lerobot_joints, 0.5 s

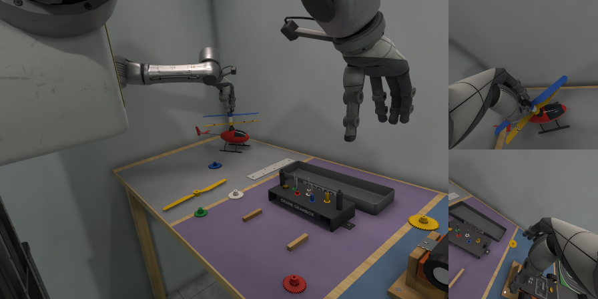R joints 57 72 -55 135 -129 82 -104, 482 -214 273, 0 0 -100, 100 0 0, 104, tips 9 -10 133, 25 112 135, 7 113 135, -11 113 131. L joints 33 63 -41 96 33 -73 77, 676 500 177, 0 -1 -100, -79 -62 1, 11, tips 16 -37 134, 26 -65 135, 6 -63 134, -11 -45 62. Torso joints 814. Base. Camera 37 -474 424, 49 80 -34, 83 -55 -12
{"right_j1.pos": 57.4, "right_j2.pos": 72.0, "right_j3.pos": -54.9, "right_j4.pos": 135.2, "right_j5.pos": -128.9, "right_j6.pos": 81.8, "right_j7.pos": -103.5, "right_grip.pos": 100, "right_thumb_x.pos": 8.8, "right_thumb_y.pos": -10.0, "right_thumb_z.pos": 133.1, "right_index_x.pos": 24.9, "right_index_y.pos": 112.2, "right_index_z.pos": 134.9, "right_middle_x.pos": 6.5, "right_middle_y.pos": 112.7, "right_middle_z.pos": 135.3, "right_ring_x.pos": -11.4, "right_ring_y.pos": 113.1, "right_ring_z.pos": 131.3, "left_j1.pos": 32.7, "left_j2.pos": 63.0, "left_j3.pos": -41.4, "left_j4.pos": 95.7, "left_j5.pos": 32.9, "left_j6.pos": -73.4, "left_j7.pos": 77.2, "left_grip.pos": 10, "left_thumb_x.pos": 16.4, "left_thumb_y.pos": -37.4, "left_thumb_z.pos": 134.1, "left_index_x.pos": 25.6, "left_index_y.pos": -65.1, "left_index_z.pos": 135.5, "left_middle_x.pos": 6.1, "left_middle_y.pos": -63.5, "left_middle_z.pos": 134.3, "left_ring_x.pos": -10.7, "left_ring_y.pos": -44.9, "left_ring_z.pos": 61.5, "t1.pos": 814.1, "forward.pos": 0.0, "left.pos": 0.0, "turn_left.pos": 0.0}

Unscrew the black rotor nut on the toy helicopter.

{"right_j1.pos": 57.5, "right_j2.pos": 72.0, "right_j3.pos": -54.8, "right_j4.pos": 135.3, "right_j5.pos": -128.8, "right_j6.pos": 81.9, "right_j7.pos": -103.5, "right_grip.pos": 100, "right_thumb_x.pos": 8.8, "right_thumb_y.pos": -9.9, "right_thumb_z.pos": 133.1, "right_index_x.pos": 24.9, "right_index_y.pos": 112.2, "right_index_z.pos": 134.9, "right_middle_x.pos": 6.5, "right_middle_y.pos": 112.7, "right_middle_z.pos": 135.4, "right_ring_x.pos": -11.4, "right_ring_y.pos": 113.1, "right_ring_z.pos": 131.4, "left_j1.pos": 43.3, "left_j2.pos": 45.6, "left_j3.pos": -38.1, "left_j4.pos": 76.1, "left_j5.pos": 28.0, "left_j6.pos": -110.9, "left_j7.pos": 116.5, "left_grip.pos": 0, "left_thumb_x.pos": 17.3, "left_thumb_y.pos": -53.1, "left_thumb_z.pos": 128.7, "left_index_x.pos": 23.8, "left_index_y.pos": -55.6, "left_index_z.pos": 132.5, "left_middle_x.pos": 5.9, "left_middle_y.pos": -57.2, "left_middle_z.pos": 131.6, "left_ring_x.pos": -10.7, "left_ring_y.pos": -46.4, "left_ring_z.pos": 60.4, "t1.pos": 813.4, "forward.pos": 0.0, "left.pos": 0.3, "turn_left.pos": 0.0}
